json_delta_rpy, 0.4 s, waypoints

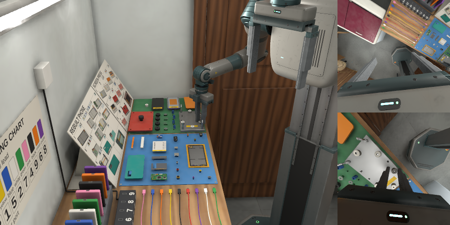R 120 -495 28, 0 0 -100, -4 100 0, 30. L 500 152 562, 0 0 -100, 0 -100 0, 128. Base. Camera 1152 577 843, -54 -70 -46, -79 62 -2

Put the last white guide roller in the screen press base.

{"right": {"position": {"x": 6.8, "y": -27.3, "z": 37.5}, "rotation": {"roll": -0.1, "pitch": 0.0, "yaw": -1.6}, "grip": 0.25}, "left": {"position": {"x": -0.5, "y": 0.9, "z": 0.1}, "rotation": {"roll": 0.0, "pitch": -0.1, "yaw": 0.0}}, "base": {"forward": 0.0, "left": -0.1, "turn_left": 0.0}}
